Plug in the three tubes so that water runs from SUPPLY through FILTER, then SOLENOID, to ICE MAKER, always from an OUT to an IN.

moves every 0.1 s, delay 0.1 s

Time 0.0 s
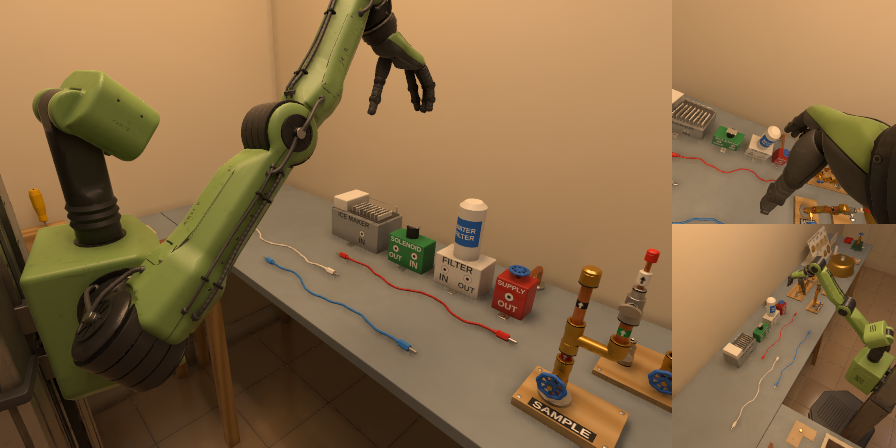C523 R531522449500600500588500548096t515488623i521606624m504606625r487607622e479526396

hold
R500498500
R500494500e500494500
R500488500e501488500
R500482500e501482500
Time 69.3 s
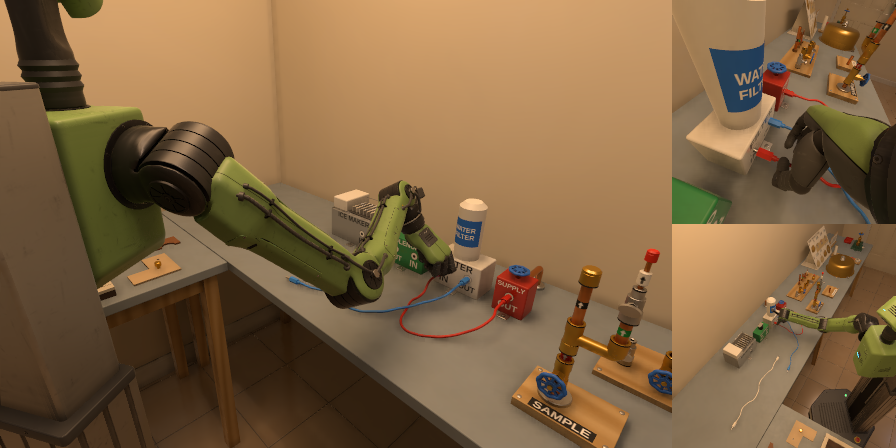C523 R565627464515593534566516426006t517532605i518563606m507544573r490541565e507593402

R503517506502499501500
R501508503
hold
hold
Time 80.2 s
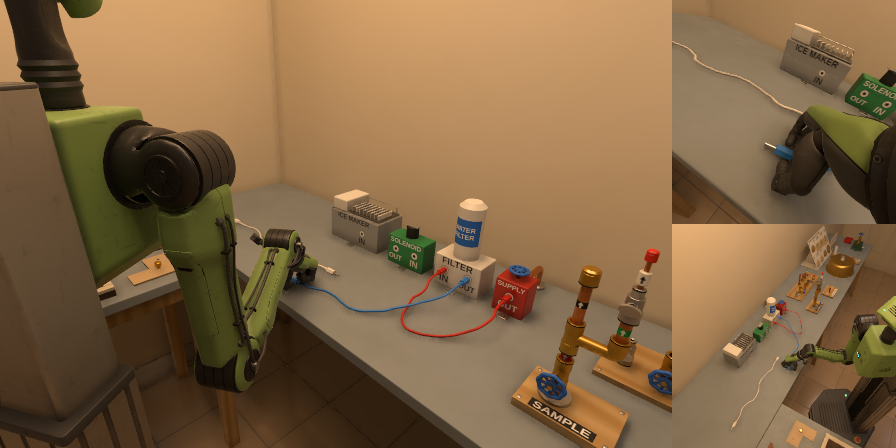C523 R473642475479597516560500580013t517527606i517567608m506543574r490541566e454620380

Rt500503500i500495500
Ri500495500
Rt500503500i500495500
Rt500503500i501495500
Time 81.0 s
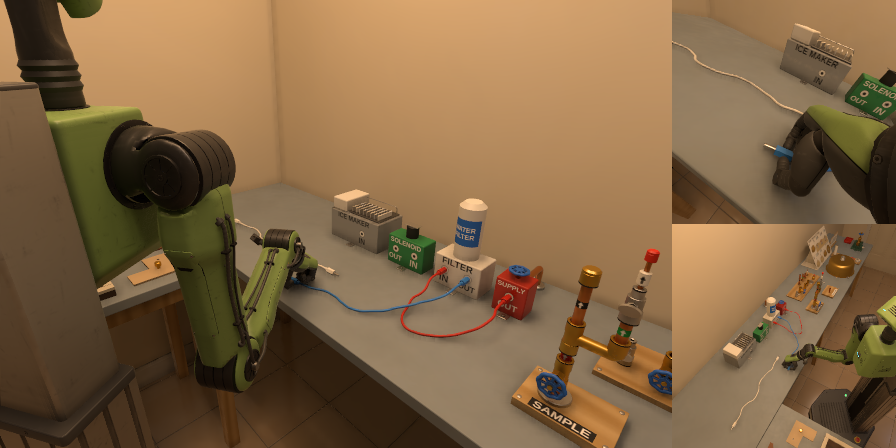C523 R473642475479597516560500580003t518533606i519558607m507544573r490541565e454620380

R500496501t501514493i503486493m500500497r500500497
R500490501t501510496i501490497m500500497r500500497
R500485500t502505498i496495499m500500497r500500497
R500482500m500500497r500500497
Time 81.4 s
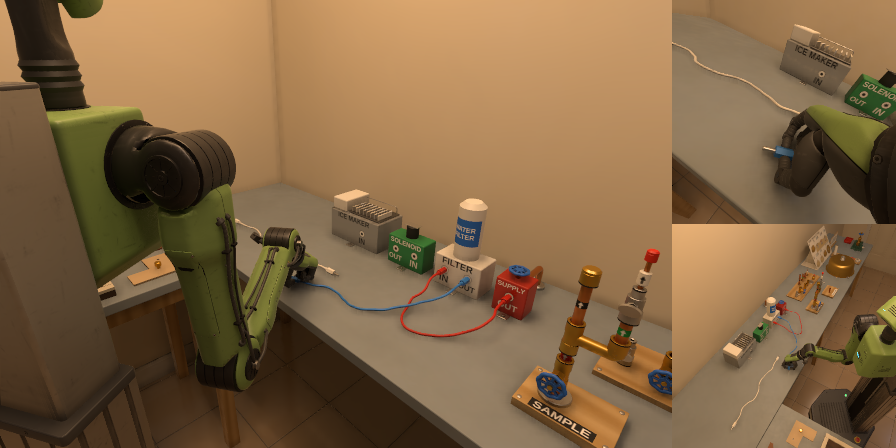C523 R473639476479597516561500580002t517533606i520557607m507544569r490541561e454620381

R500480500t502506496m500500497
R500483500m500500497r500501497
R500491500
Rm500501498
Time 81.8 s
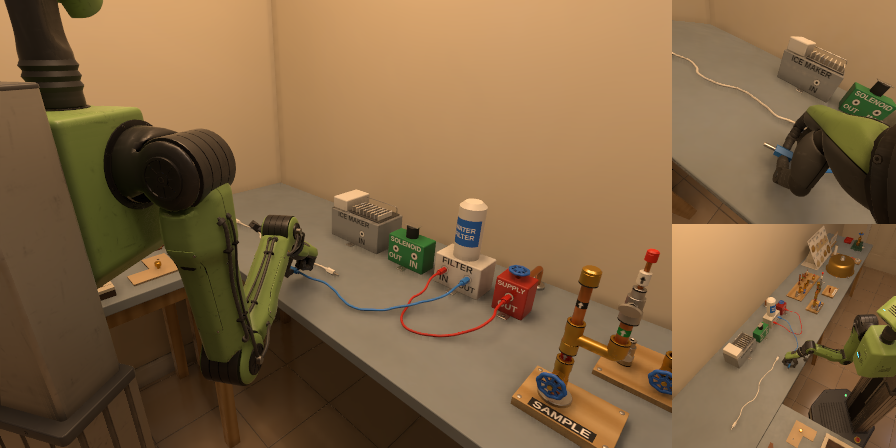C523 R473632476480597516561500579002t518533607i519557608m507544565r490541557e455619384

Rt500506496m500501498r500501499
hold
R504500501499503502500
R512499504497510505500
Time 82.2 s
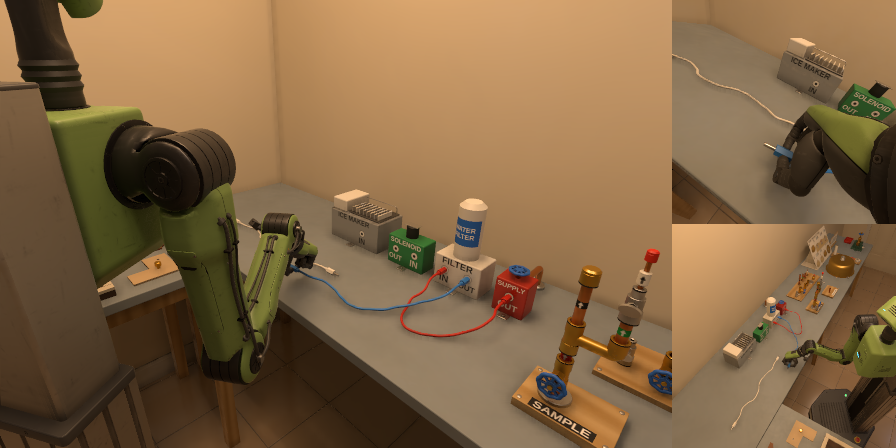C523 R473632476479597515562501578003t518533607i519557608m507545563r490542556e456619384

R519499506496515507500
R522501506495517507500
R523503505496518507500
R524503505496519506500
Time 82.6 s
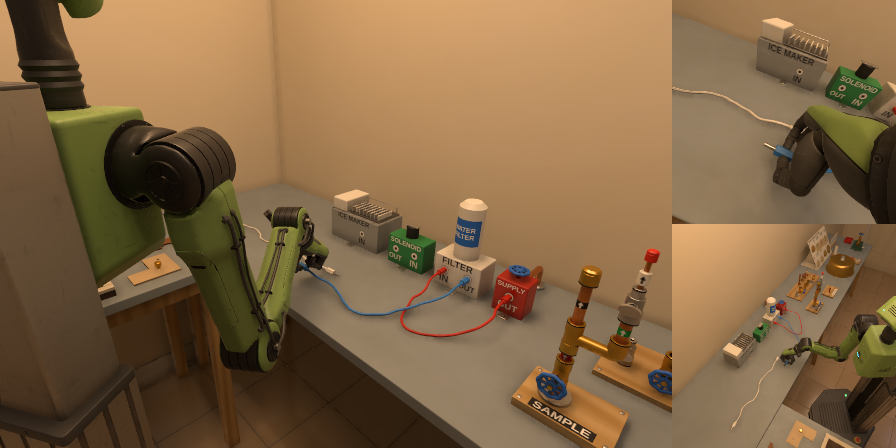C523 R482632478473595515578512561003t518533607i519557608m507545563r490542556e464618390

R525503505496519506500
R526503505497519505500
R526502504497518504500
R527501503497518503500
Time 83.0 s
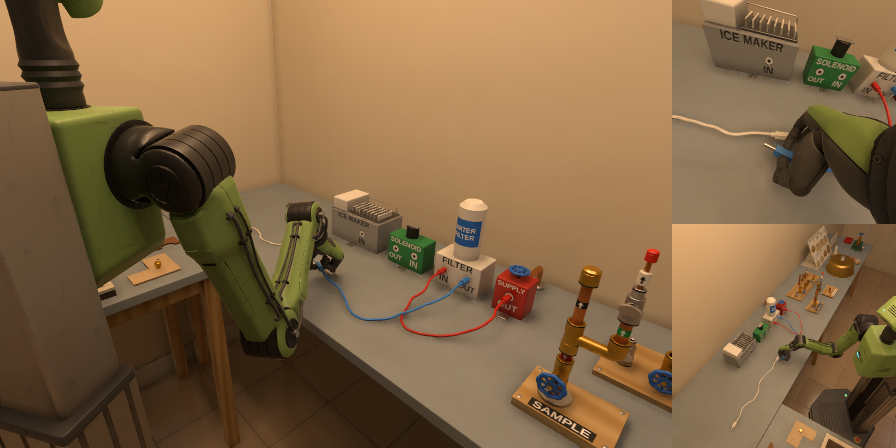C523 R492634480470593519590522537003t518533607i519557608m507545563r490542556e471615395

R528500503498519503500
R528500502498520503500
R529500501498520503500
R529499501499519502500
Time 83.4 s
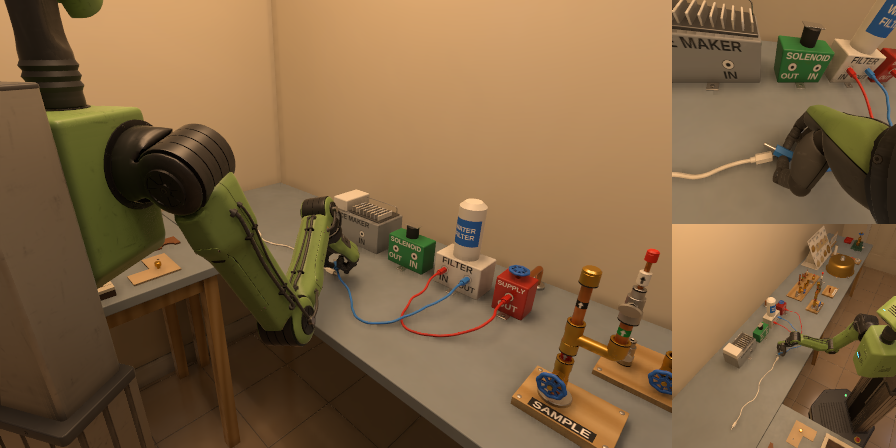C523 R502634481471593524595527513003t518533607i519557608m507545563r490542556e477613399

R529498501499519501500
R529497500499519501500
R530497499499520501500
R530497499499520501500
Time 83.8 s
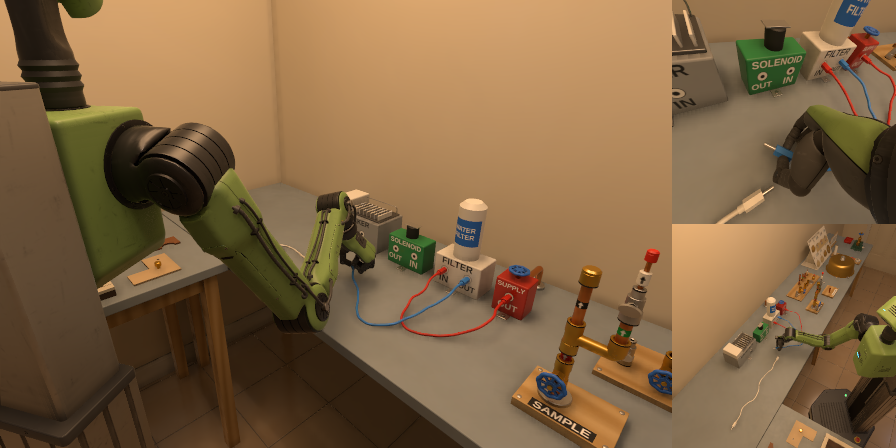C523 R516633482477592531594529482003t518533607i519557608m507545563r490542556e485608404

R530496498499520501500
R530496498499519500500
R531496497500520500500
R531496497500520500500
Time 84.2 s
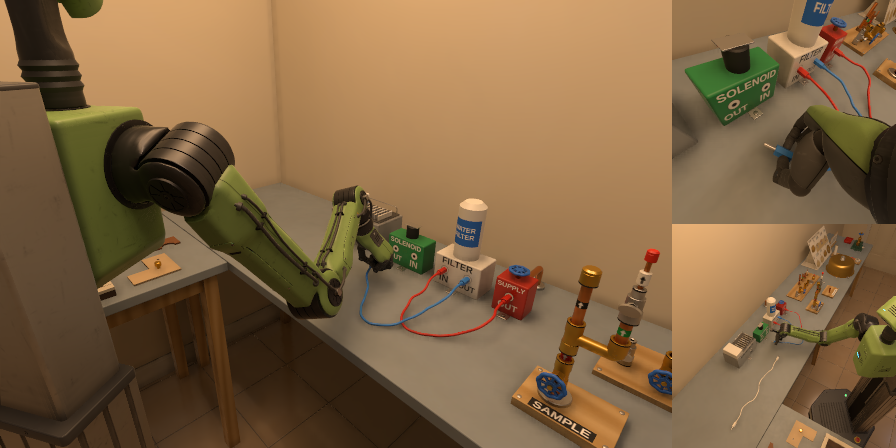C523 R529632481485592536584530456003t518533607i519557608m507545563r490542556e491603408

R531496497499519500500
R531496497499519501500
R529498499499517501500
R523501501499512502500
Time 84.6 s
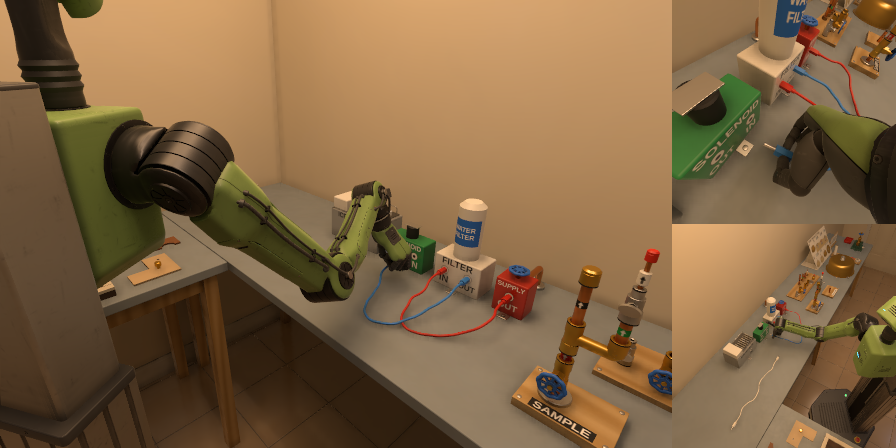C523 R542631481494593537569531434003t518533607i519557608m507545563r490542556e497596414

R515502502499507502500
R507501501
Rt500507495i500495498r500501500
hold
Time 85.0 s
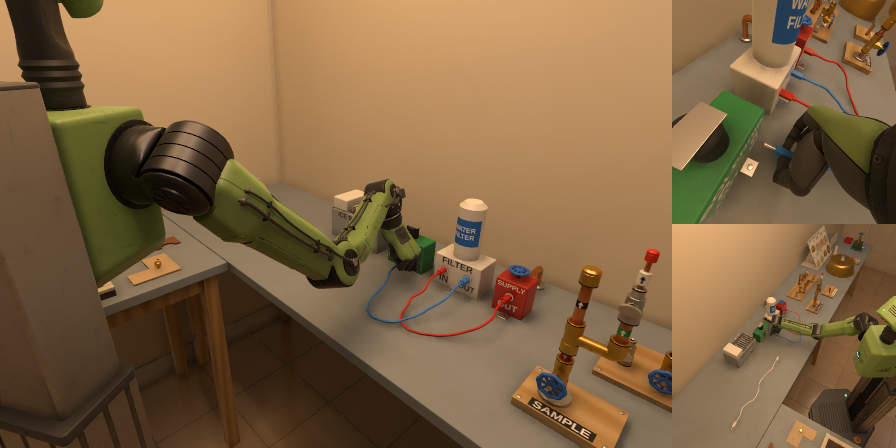C523 R546631482495593537564531430003t518533607i519557608m507545563r490542556e498593417

hold
R501499500
R505499503
R509498506501500500500
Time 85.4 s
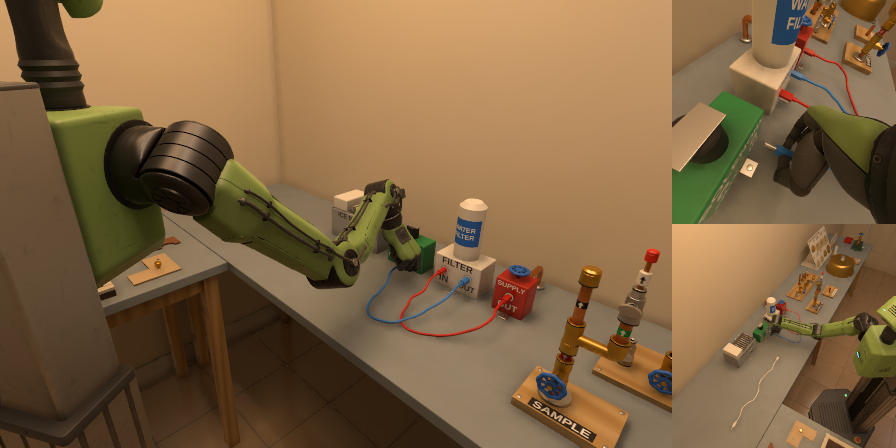C523 R547631482495593537564531430002t518534605i518559608m507545563r490543556e499593417

R508499507
R505499505501500500500
R503500504
R503499503
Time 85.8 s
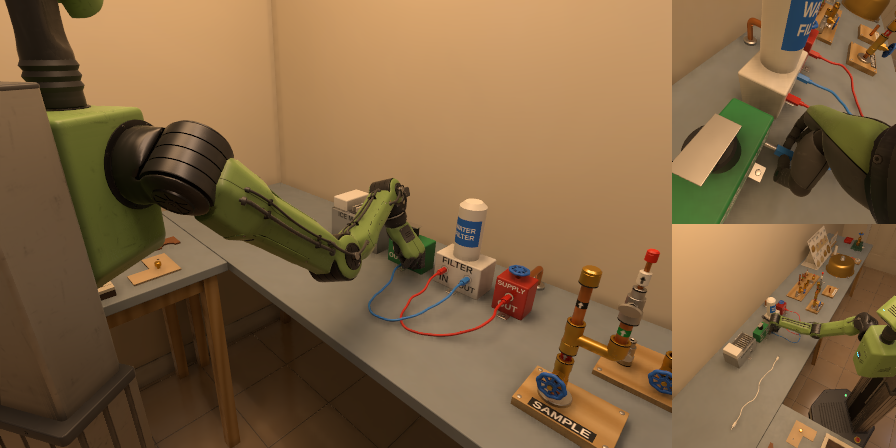C523 R549631484495592538564532430002t518534605i518559608m507545563r490543556e499591420

R502499502t500505497i501493497
Rt501506497i501491496
Rt502508496i502490495
Rt502509495i502488494
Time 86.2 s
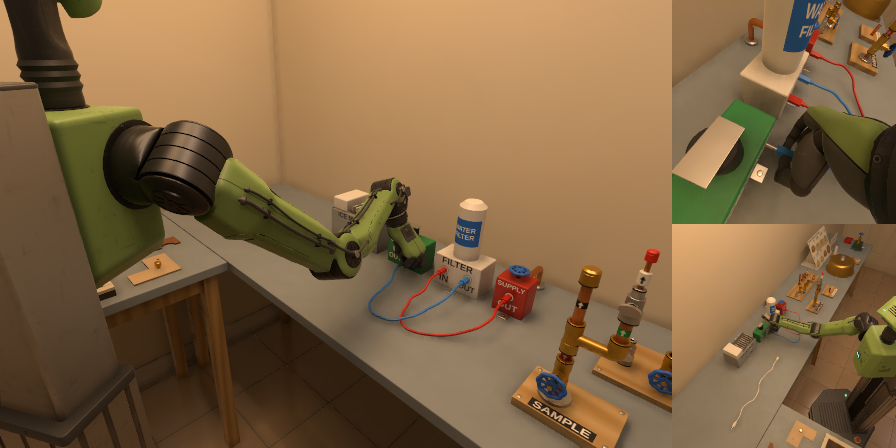C523 R550631484495592538564532430002t517535605i518558608m507545563r490543556e500590420

Rt502511494i503487492
R499500499t502513493i503485491
R496500497
Rt502514493i503485492
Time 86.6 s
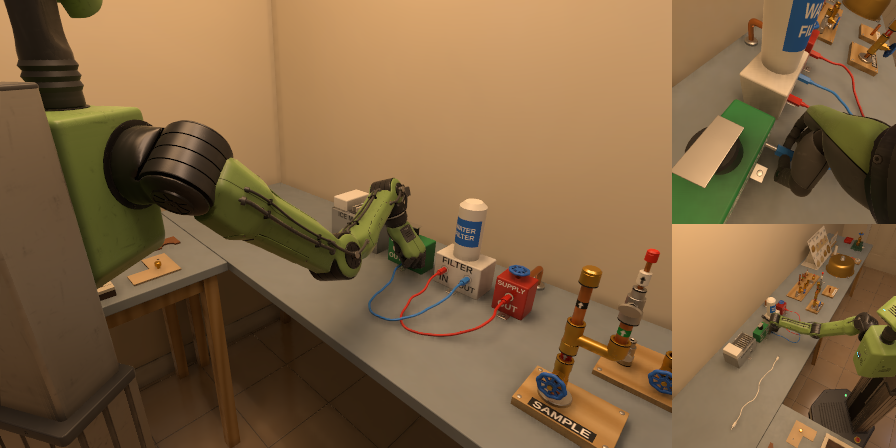C523 R549631484495592538564532430001t517535605i519558608m507545563r490543556e499591420

Rt502510495i502489494r500500499
Rt502506498i501493497m500501499
hold
Ri498492496
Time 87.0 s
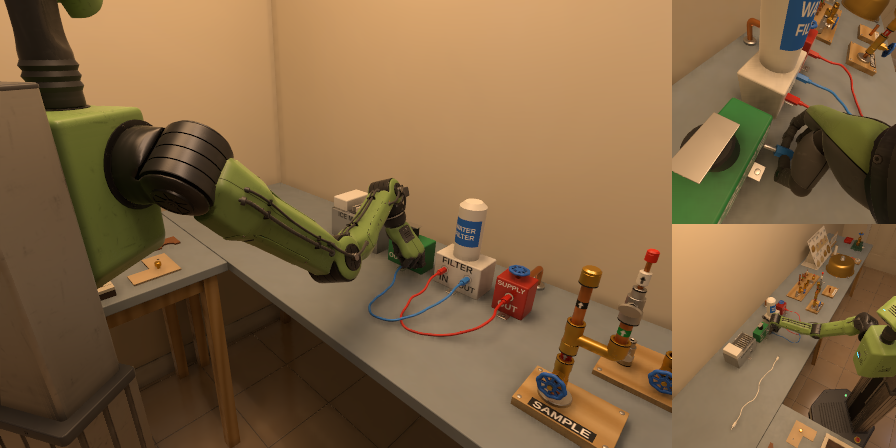C523 R549631484495592538564532430002t518534606i520558608m507545562r490543555e499591419

Rt501507496
hold
hold
R500500500499505502500
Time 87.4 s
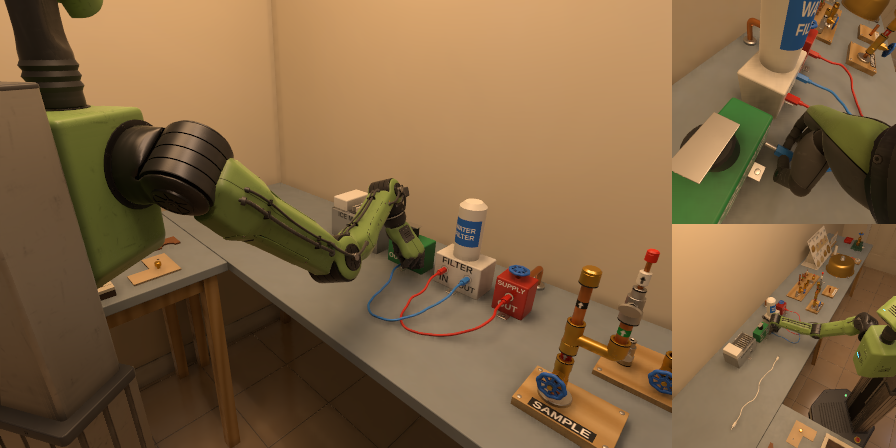C523 R549631484495592538564532430002t518534606i518558608m507546562r490543555e499591419

R500500501499509504500
R501499502499508503500
R502500502
R503500503
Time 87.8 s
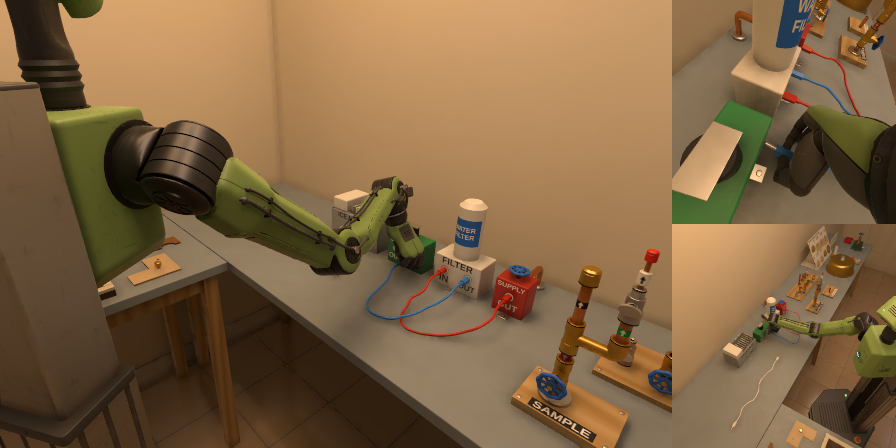C523 R549631484495593537556534424002t518534606i518558608m507546562r490543555e500588423

R503500503
R503499502500500500500m500500501
R502499502t502509496i502490495
Rt502511495i502489494
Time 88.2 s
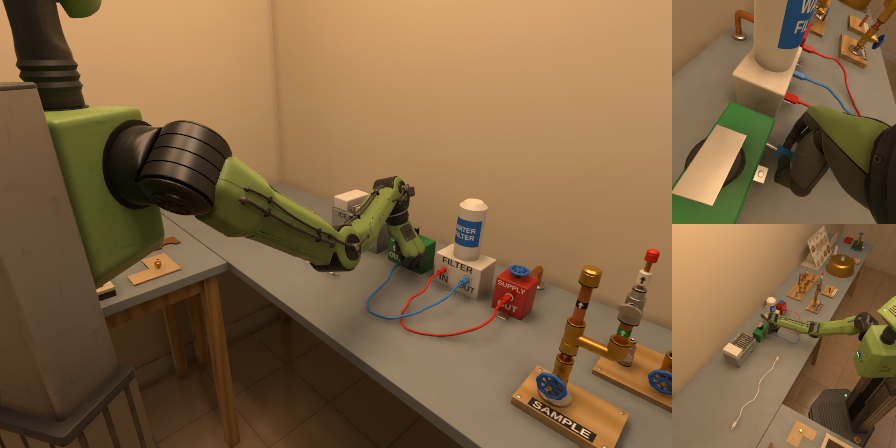C523 R550631484494593537555534424002t517534606i518558608m507546563r490543555e500588423

R502500502t503512494i503487493
Rt503514492i503485491
R499499500t503515492
R497499498
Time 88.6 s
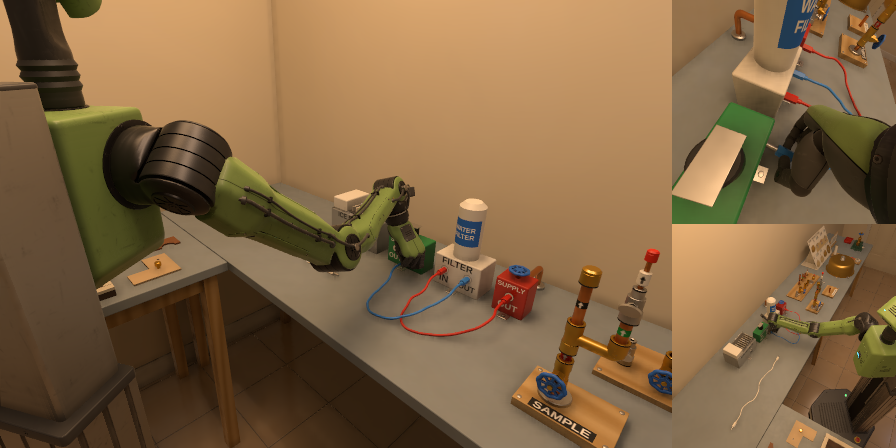C523 R549631484495593537555534424002t517534606i519557608m507546563r490543555e500588423

R497500497
Rt502511495i501489494m500500499
Rt502506497i500493496
R500499500500499500500
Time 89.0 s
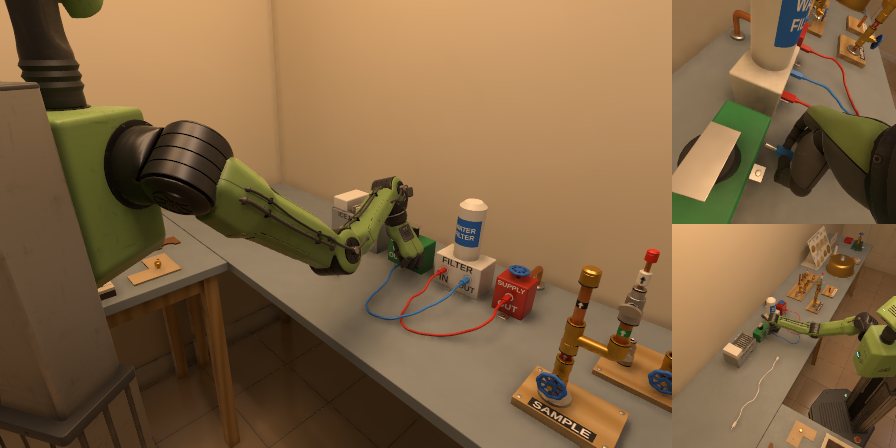C523 R549631484495593537556533424002t518534606i518557608m507546562r490543555e499589422

hold
R500500500500500500500
R500500500500500500500
R500501500501495498500
R501501501501491497500
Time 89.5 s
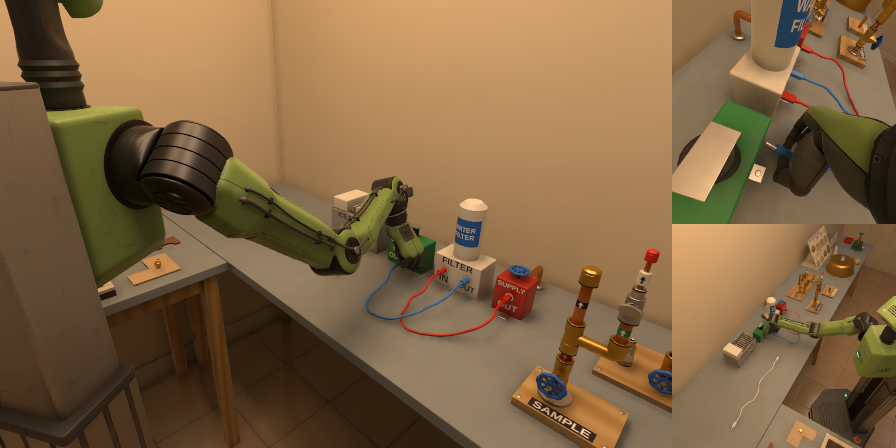C523 R549631484495593537557533425002t518534606i518558608m507546562r490543555e499590421

R502501501500493498500
R502500502500497500500
R502500503
R503500503
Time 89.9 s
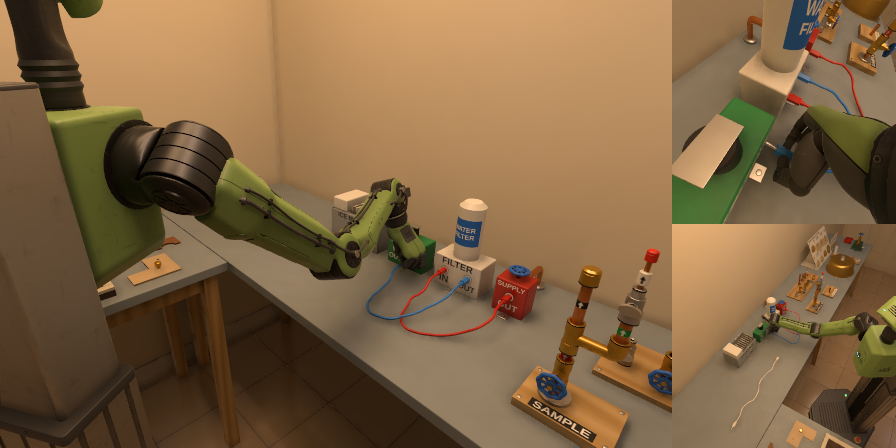C523 R549631484494593537564532430002t518534606i518558608m507546562r490543555e499590420

R503499503501500500500t501507497i502491496m500500501
Rt502509496i502490495
Rt502510495i502488494
Rt502512494i502487493
